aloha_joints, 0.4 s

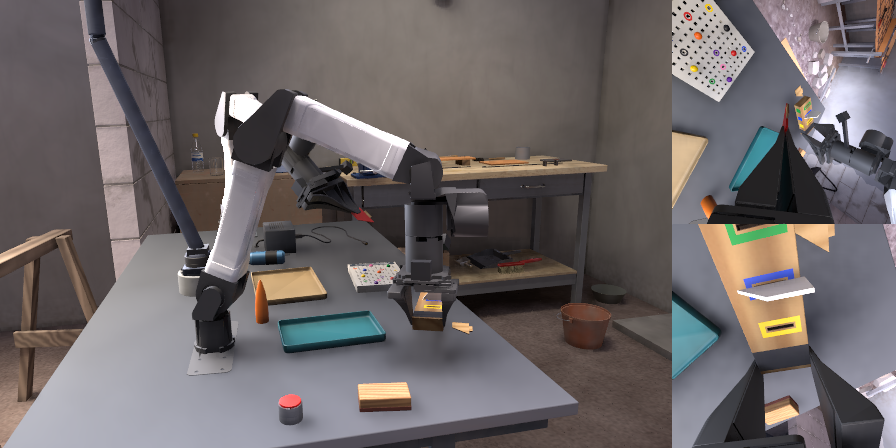R joints -18 20 95 64 96 95, 417 -388 59, -1 -11 -99, 92 -39 3, 50. L joints 63 9 100 26 104 -89, 350 -83 185, 53 -51 -68, 34 -61 72, 1. Camera 176 -1145 404, 12 97 -23, 99 -13 -3
[1.098, 0.150, 1.738, 0.460, 1.814, -1.546, 0.01, -0.311, 0.345, 1.651, 1.123, 1.677, 1.665, 0.66]

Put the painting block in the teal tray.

[1.044, 0.119, 1.729, 0.466, 1.693, -1.417, 0.00, -0.284, 0.306, 1.633, 1.126, 1.615, 1.436, 0.53]
